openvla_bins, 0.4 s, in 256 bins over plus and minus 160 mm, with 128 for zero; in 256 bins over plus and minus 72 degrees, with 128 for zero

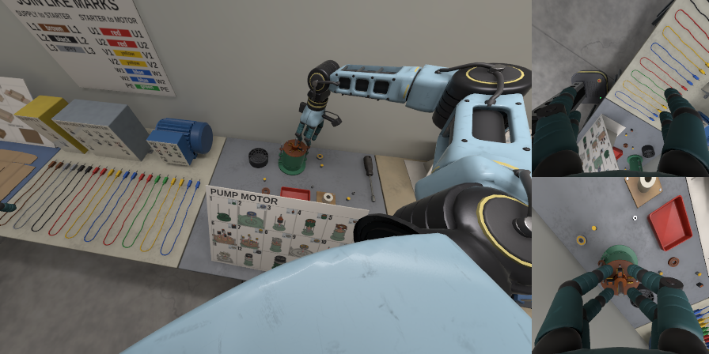R 154 -146 675, -1 56 83, -64 63 -44, 18, tips 19 -17 131, 19 17 131, -19 17 131, -19 -17 131. L -495 116 320, 0 54 84, -44 -76 49, 112, tips 19 66 131, 19 -66 131, -19 -66 131, -19 66 131. Base. Head -26 57. Camera 686, 0 -54 -84

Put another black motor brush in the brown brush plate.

116 132 119 129 124 123 57 128 125 128 128 131 128 128 131 128 128 126 128 128 128 128 128 128 128 255 128 128 128 128 128 128 128 128 128 128 128 128 128 128 128 128 128
